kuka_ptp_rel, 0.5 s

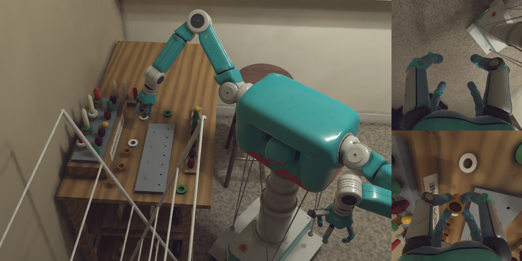R joints 32 139 -71 122 101 -30 -86, 251 -637 862, 23 -24 -94, 3 97 -24, 26, tips 0 -20 121, 20 0 122, 0 19 121, -20 0 121. L joints 58 91 -26 135 -67 102 -27, 306 337 964, -1 1 -100, 0 -100 -1, 70, tips 0 42 123, 41 0 123, 0 -41 123, -42 0 123. Torso joints 332. Base. Camera 1119 493 2100, -53 -49 -70, -67 74 0

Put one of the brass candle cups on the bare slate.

R: PTP_REL {A1 -2.25, A2 -2.34, A3 7.68, A4 8.88, A5 -7.74, A6 -3.92, A7 8.72}
R: GRIP(11.3)
L: PTP_REL {A1 -0.03, A2 0.07, A3 0.05, A4 0.05, A5 0.04, A6 -0.04, A7 -0.01}
L: GRIP(70.3)
